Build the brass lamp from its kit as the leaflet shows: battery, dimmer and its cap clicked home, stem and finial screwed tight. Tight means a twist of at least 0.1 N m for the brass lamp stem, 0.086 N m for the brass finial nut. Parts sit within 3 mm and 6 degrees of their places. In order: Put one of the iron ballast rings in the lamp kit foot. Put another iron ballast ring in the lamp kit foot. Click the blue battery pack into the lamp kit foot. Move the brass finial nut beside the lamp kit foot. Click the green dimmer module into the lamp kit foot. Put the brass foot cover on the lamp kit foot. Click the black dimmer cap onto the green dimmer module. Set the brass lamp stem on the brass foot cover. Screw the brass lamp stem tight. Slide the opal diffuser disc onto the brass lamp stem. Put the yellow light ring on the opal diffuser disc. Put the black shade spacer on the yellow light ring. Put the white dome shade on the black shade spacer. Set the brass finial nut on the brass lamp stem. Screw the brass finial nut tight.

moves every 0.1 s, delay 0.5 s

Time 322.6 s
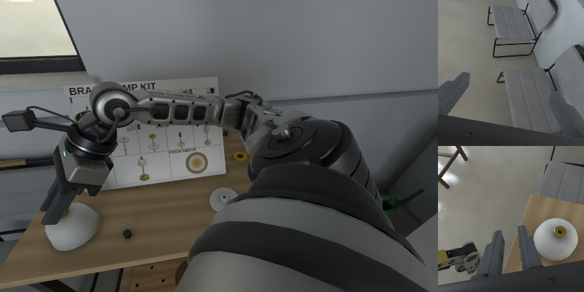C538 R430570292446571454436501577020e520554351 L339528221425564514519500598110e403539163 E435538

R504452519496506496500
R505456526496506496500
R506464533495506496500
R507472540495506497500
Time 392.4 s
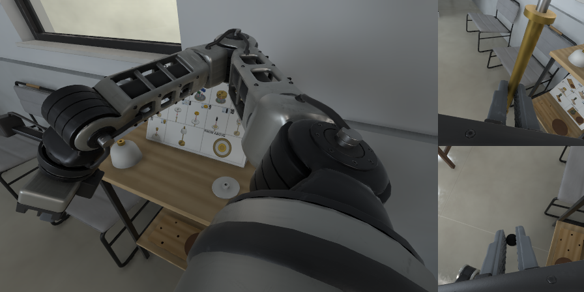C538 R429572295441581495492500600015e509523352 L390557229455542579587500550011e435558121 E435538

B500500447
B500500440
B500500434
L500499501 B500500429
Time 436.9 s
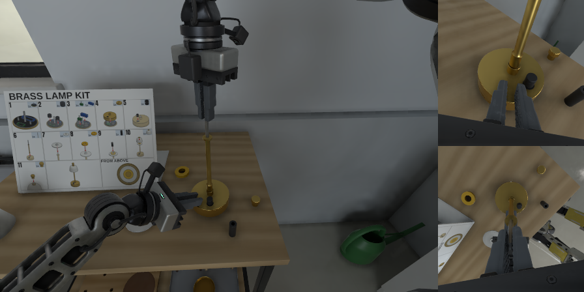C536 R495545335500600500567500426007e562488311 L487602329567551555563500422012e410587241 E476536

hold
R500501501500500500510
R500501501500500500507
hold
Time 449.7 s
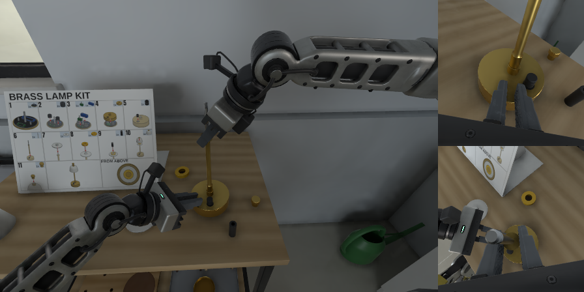C536 R493559336450582527547499588021e592518313 L487602329567551555563500422012e410587241 E476536

hold
hold
R499501501499501500513 L499500499
R500500499 L498491498
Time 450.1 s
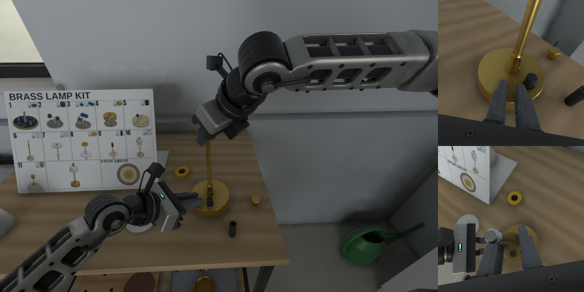C536 R493559337460582542572500569021e588515315 L487602329567551555563500423012e410587241 E476536

R505499494 L494482496
R511496487 L489480491
R516495481 L483487486
R518494479 L480494484
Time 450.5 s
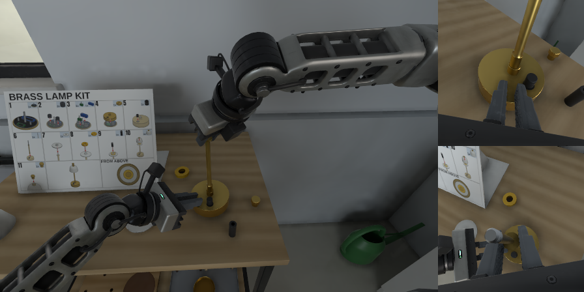C536 R493559337464582544577500564021e585512315 L487602329567551554563500422012e410587241 E476536

R515487488501501500500 L481498485
R510478499502503501500 L483499488500500500534
R510468506502505502500e506490490 L480500494498499502500
R512459509503507502500 L473500500497497504500
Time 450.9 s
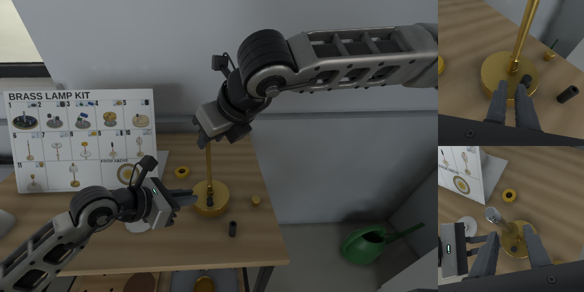C536 R496558333464582544577500563034e587512314 L484595326566553554563500423012e407585241 E476536

R514454510503507502500 L464502504495495506500
R514453510504507502500 L456506504493493508500
R514452511504507503500 L457508504493494507500
R515452511504508503500 L464512503494495506500
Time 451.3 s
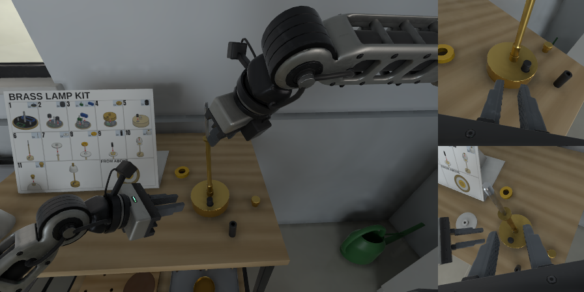C536 R503549330464580547580500560034e594511309 L475594320565554554564500423047e400582233 E476536

R515455511504507502500e501487492 L476516503495496505500
R514458510504507501500e500486492 L486518501496496504500
R513464509503506501500 L495512500
R511470507503505501500 L498505500499499501500
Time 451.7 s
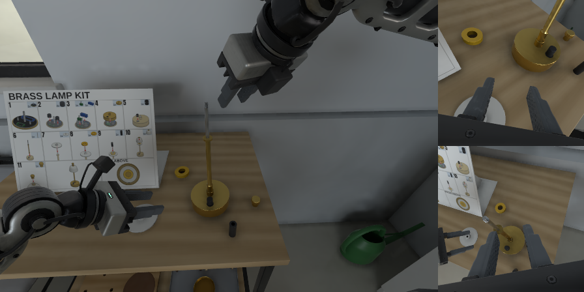C536 R509529334467576555586500552034e596507305 L458596322554565553570500429046e394577231 E476536

R507483504502503501500
R502494501
hold
hold
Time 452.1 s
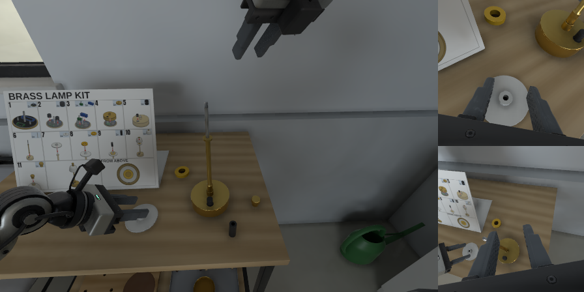C536 R515510338470573562590500543034e596501302 L451602322548570552573500432046e393576230 E476536

hold
hold
hold
hold
R508495503 L500507501
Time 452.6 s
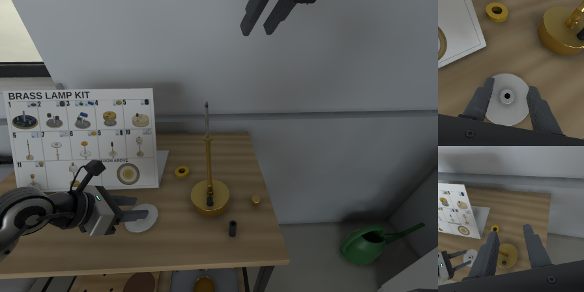C536 R516506339471571564591500540034e596500302 L451602322548571552574500432046e393576230 E476536

R518488508 L500514501
R528483513 L501516501
R533481515 L500512500500501500465
R533483515501500500500 L500507500
R528487513
R517493508
L500500499
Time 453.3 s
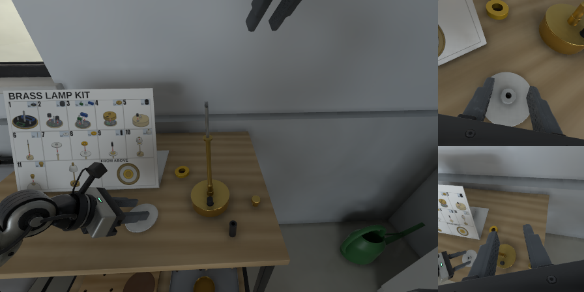C536 R520504341472571564591500540034e598501301 L451605323548571552574500432046e393577230 E476536

L500489499
R500500500 L500475500
L500460501
L501451501
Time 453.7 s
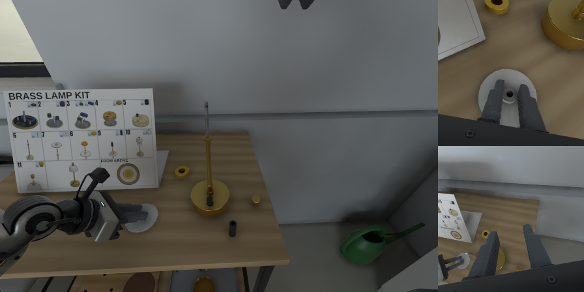C536 R534496347471571565591500541034e602506299 L451608323549570552573500432020e394578229 E476536

L501445501
L502444500
L502444500
L503445501
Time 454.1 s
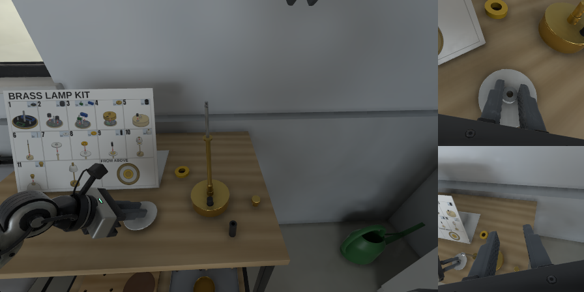C536 R534496347471571565591500541034e602506299 L451603322548571552573500432020e393576230 E476536

L504445501
L505445502
L506445502
L508445502
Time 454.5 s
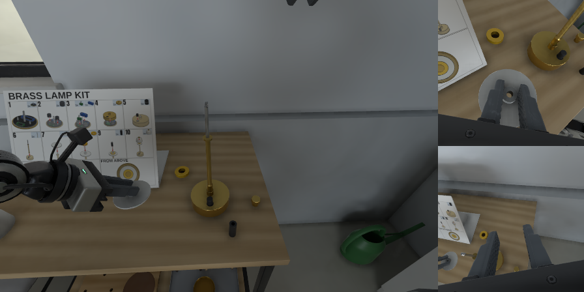C536 R535496347471571565591500541034e602506299 L451581323548571552573500432020e390568236 E476536

L511446503
L514449505
L519456506
L524465507
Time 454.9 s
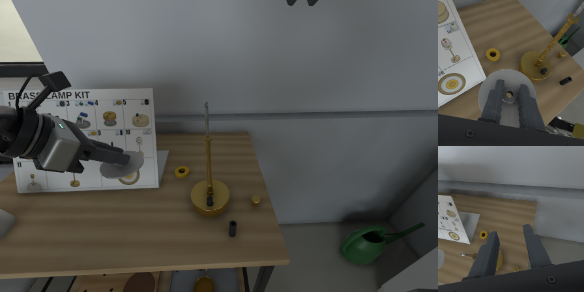C536 R535496347471571565591500541034e602506299 L453554323548571552573500432020e391554248 E476536

L530477509
L531486510
L520494507
L507498502
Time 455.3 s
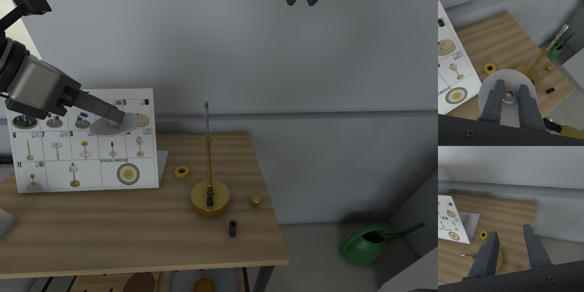C536 R535496347471571565591500541034e602506299 L458532325548571551573500432020e396540258 E476536

hold
hold
L515503505
L531505510
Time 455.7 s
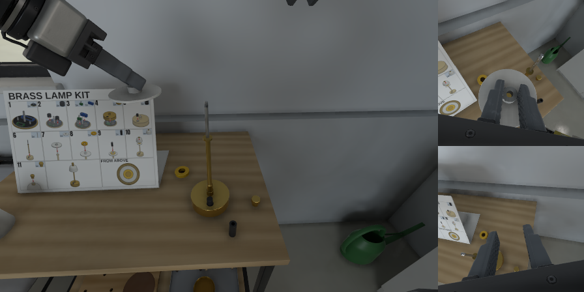C536 R535496347471571565591500541034e602506299 L469523328548571551573500432020e402533265 E476536

L541506513
L542507513
L539506512
L533505510
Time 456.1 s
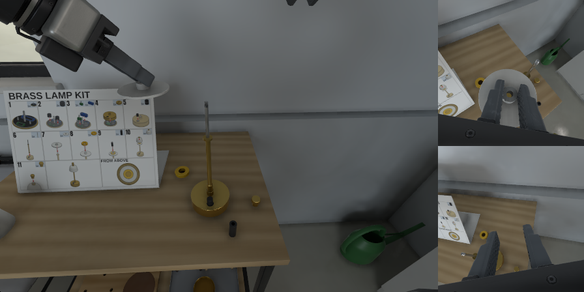C536 R535496347471571565591500541034e602506299 L471523329548571552573500432020e405533267 E476536

L521508507
L510511503
L503507501
L501502500
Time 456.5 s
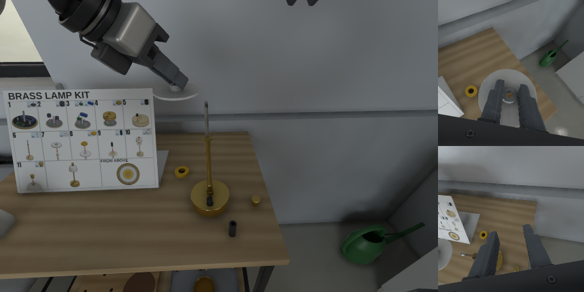C536 R535496347471571565591500541034e602506299 L486526333548571551573500432020e413531272 E476536

hold
hold
hold
L500501500
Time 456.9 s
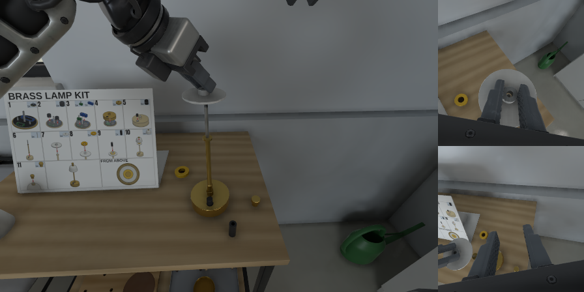C536 R535496347471571565591500541034e602506299 L496529336548571552573500432020e419531275 E476536

L501502500
L500503500
L500503500
L500504500
L500505500
L500504500e500505501
